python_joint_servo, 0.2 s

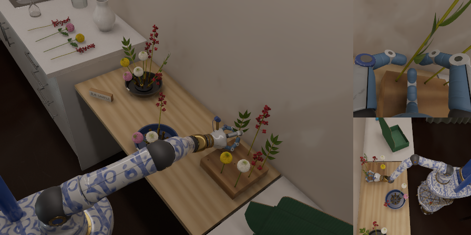R joints 16 70 32 77 16 -54 52, 847 -37 912, 96 -26 -13, -26 -97 1, 22, tips 0 -19 133, 17 9 132, -17 9 133. Torso joints 508. Base. Camera 39 -532 1911, 46 53 -72, 79 -60 6
arm.servo_j([0.287, 1.222, 0.552, 1.352, 0.274, -0.945, 0.900])
arm.gripper.move(0.022)
arm.move_thumb(0.000, -0.019, 0.133)
arm.move_index(0.017, 0.009, 0.132)
arm.move_middle(-0.017, 0.009, 0.133)
torso.move(0.508)
base.move(0.000, 0.000, 0.000)

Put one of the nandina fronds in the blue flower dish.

arm.gripper.move(0.012)
arm.move_thumb(0.000, -0.013, 0.133)
arm.move_index(0.013, 0.007, 0.132)
arm.move_middle(-0.013, 0.007, 0.133)
